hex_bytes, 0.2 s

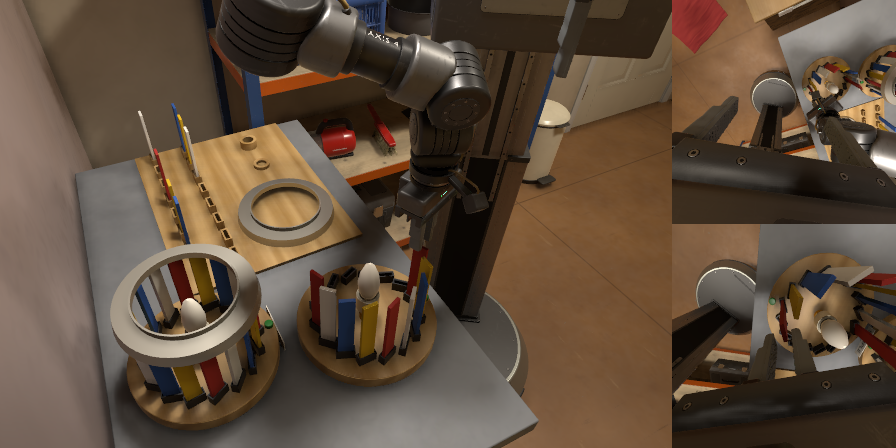R 142 562 571, 0 100 -1, -65 -1 -76, 20. L 289 214 460, 0 100 0, -99 0 14, 110. Base. Camera 759, 0 68 73, 100 0 0

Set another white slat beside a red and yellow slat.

6B08676F9800800800D16800800800800800800000800800800
